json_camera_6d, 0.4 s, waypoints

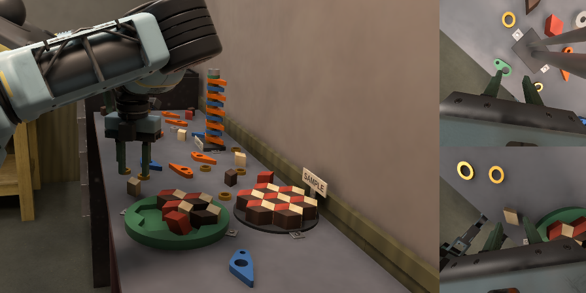R -190 50 960, -5 95 30, 98 10 -16, 43. L -345 -118 1424, 4 91 40, 78 23 -58, 43. Base. Camera 401, 5 -95 -30
{"right": {"position": [-0.190, 0.050, 0.960], "rotation": [0.178, -0.286, 0.942, 0.983, 0.098, -0.156], "gripper": 0.043}, "left": {"position": [-0.345, -0.118, 1.424], "rotation": [0.624, -0.336, 0.706, 0.781, 0.226, -0.582], "gripper": 0.043}, "base": [0.000, 0.000, 0.000]}

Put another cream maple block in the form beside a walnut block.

{"right": {"position": [-0.190, 0.050, 0.960], "rotation": [0.178, -0.286, 0.942, 0.983, 0.098, -0.156], "gripper": 0.043}, "left": {"position": [-0.402, -0.162, 1.555], "rotation": [0.513, -0.400, 0.760, 0.858, 0.202, -0.472], "gripper": 0.043}, "base": [0.000, 0.000, 0.000]}
